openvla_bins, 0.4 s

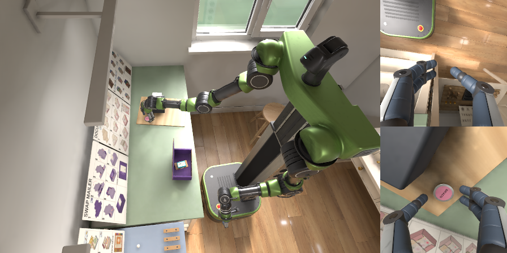R -316 -72 1605, -11 56 82, 69 64 -34, 62, tips 0 -40 146, 12 38 147, -12 39 147. L 200 567 1332, -1 59 81, 20 79 -58, 26, tips 0 22 145, 12 -21 147, -12 -21 146. Base. Camera 1387, 6 -52 -85

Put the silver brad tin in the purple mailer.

128 131 134 128 128 128 126 128 128 128 128 128 128 128 128 128 128 128 128 128 128 128 52 128 128 128 128 128 128 128 128 128 128 128 128
